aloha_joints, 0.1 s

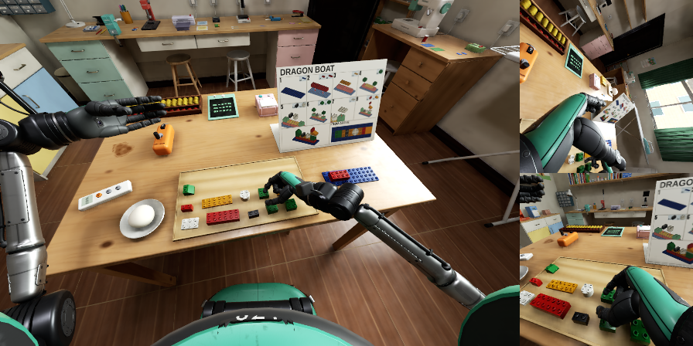R joints 6 43 -30 129 36 -44 51, 402 -37 60, -4 65 -76, 99 13 6, 12, tips 15 28 125, 15 66 126, 6 43 74, -10 40 66, -21 39 60. L joints 17 27 21 108 97 -76 60, 497 239 300, 0 -99 13, -93 5 37, 96, tips 15 12 123, 21 -106 124, 4 -106 125, -13 -107 122, -28 -104 102. Torso joints 229. Base. Head -2 44. Camera 141 -3 512, 61 -2 -79, -3 -100 0
[0.299, 0.473, 0.373, 1.876, 1.700, -1.328, 1.041, 1.00, 0.015, 0.012, 0.123, 0.021, -0.106, 0.124, 0.004, -0.106, 0.125, -0.013, -0.107, 0.122, -0.028, -0.104, 0.102, 0.104, 0.756, -0.518, 2.243, 0.637, -0.770, 0.897, 0.13, 0.015, 0.028, 0.125, 0.015, 0.066, 0.126, 0.006, 0.043, 0.074, -0.010, 0.040, 0.066, -0.021, 0.039, 0.060, 0.229, 0.000, 0.000, 0.000, -0.033, 0.774]

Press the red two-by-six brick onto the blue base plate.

[0.299, 0.473, 0.373, 1.875, 1.700, -1.328, 1.040, 1.00, 0.015, 0.012, 0.123, 0.021, -0.106, 0.124, 0.004, -0.106, 0.125, -0.013, -0.107, 0.122, -0.028, -0.104, 0.102, 0.123, 0.594, -0.614, 2.256, 0.454, -0.899, 0.961, 0.12, 0.015, 0.028, 0.124, 0.016, 0.067, 0.126, 0.005, 0.043, 0.074, -0.010, 0.040, 0.067, -0.021, 0.039, 0.059, 0.229, 0.000, 0.000, 0.000, -0.033, 0.774]
